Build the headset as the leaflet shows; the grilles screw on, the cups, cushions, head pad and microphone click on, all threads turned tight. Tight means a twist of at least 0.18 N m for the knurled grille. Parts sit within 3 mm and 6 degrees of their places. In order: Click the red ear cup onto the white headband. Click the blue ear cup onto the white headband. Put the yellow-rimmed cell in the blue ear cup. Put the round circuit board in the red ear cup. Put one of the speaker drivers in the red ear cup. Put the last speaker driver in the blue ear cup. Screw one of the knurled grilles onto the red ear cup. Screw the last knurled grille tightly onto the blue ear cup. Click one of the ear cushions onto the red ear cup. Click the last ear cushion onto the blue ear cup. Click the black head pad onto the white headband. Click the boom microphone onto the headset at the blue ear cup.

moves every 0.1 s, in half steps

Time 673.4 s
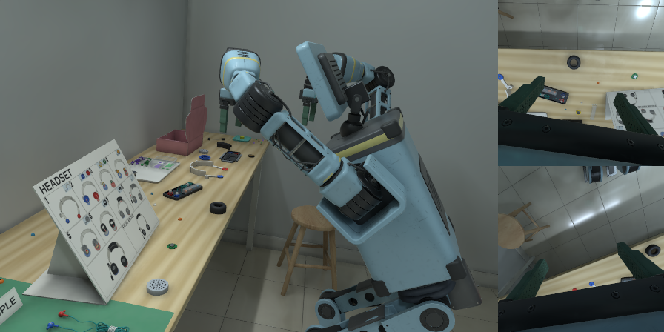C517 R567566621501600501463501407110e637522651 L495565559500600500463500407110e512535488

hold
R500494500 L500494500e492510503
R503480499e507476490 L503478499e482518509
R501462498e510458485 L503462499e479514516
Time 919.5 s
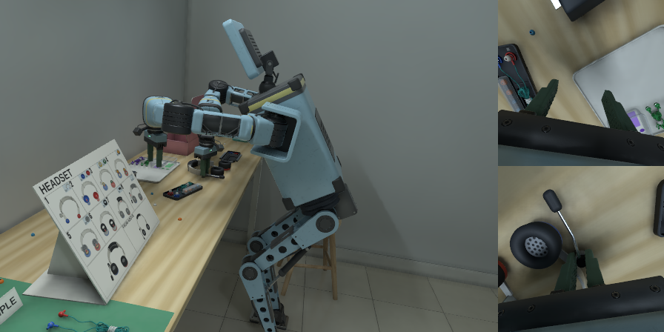C517 R467641653500600500453500412016e470559725 L419623623500600500438500579070e452561553

hold
hold
R500498500 L503498499
R500482500 L515486496
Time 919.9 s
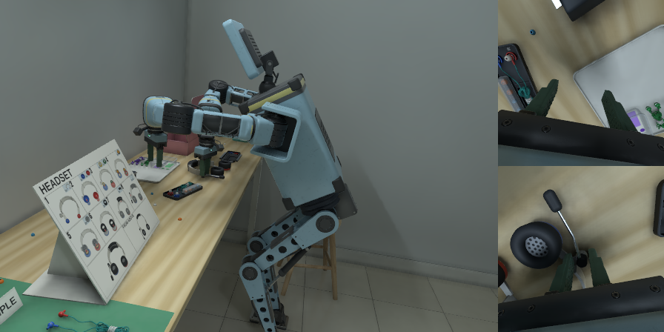C517 R467641653500600500453500412025e470558725 L420623622500600500438500579070e452561553

R500464500 L531472495
R500444500e508464506 L548454493e507490490
R502436501e510458507 L561444490e519468471
R500440500e510464507 L569440487
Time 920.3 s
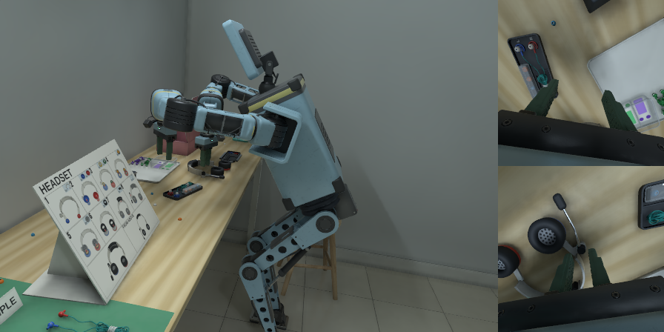C517 R467628653500600500453500412025e471552726 L431612621500600500438500579070e455557548

R500456500 L566440488
R500478500 L554454491
L537466494
L519482498
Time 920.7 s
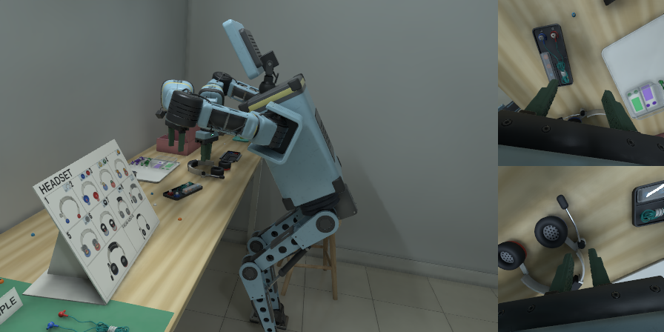C517 R467624653500600500453500412025e472549727 L441603619499600500438500579070e459551544

hold
hold
R500500500
hold
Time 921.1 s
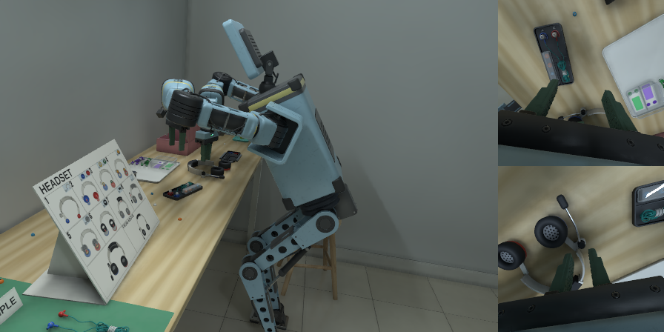C517 R467624653500600500453500412025e472549727 L441603619500600500438500579070e459550544

hold
hold
hold
hold
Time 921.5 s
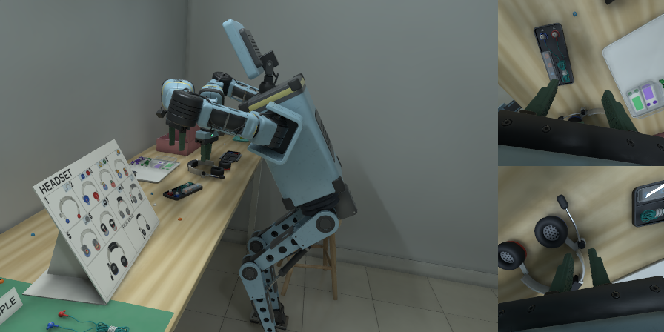C517 R467624653500600500453500412025e472549727 L441603619500600500438500579070e459550544

hold
hold
hold
hold
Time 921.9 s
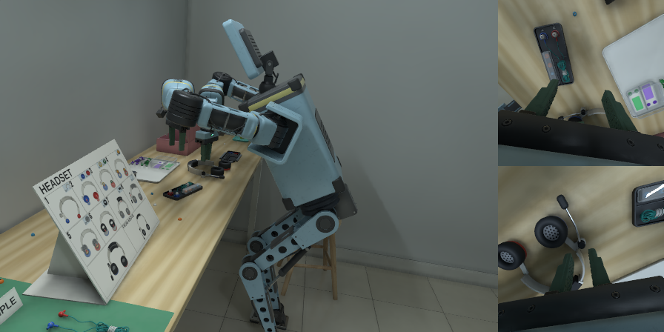C517 R467624653500600500453500412025e472549727 L441603619500600500438500579070e459550544

done
